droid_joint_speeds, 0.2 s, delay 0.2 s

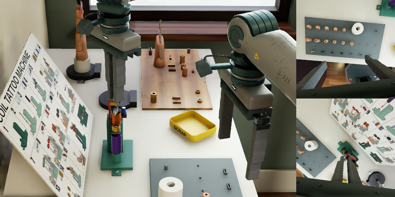R joints 86 13 -74 67 80 -102 28, 725 -58 194, 0 0 -100, 43 -90 0, 12. L joints 78 42 -70 118 88 -105 75, 528 197 177, 0 0 -100, 0 -100 0, 128. Torso joints 698. Base. Camera 914 925 767, -23 -83 -50, -97 25 1

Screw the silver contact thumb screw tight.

[0.02, 0.00, -0.04, -0.02, 0.03, 0.02, -0.80, 0.87, 0.00, 0.00, 0.00, 0.00, 0.00, 0.00, 0.00, 0.00, 0.000, 0.000, 0.000, 0.00]
